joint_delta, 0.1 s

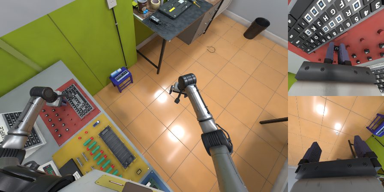R joints 38 14 -42 73 33 -95 33, 565 -139 58, 0 0 -100, 0 100 0, 94. L joints -20 49 17 89 51 -83 92, 297 614 41, 0 1 -100, -97 -24 0, 15. Torso joints 452. Camera 214 14 772, 35 9 -93, 26 -97 0

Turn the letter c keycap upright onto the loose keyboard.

R500500500501500500500500 L522519411560501510396494
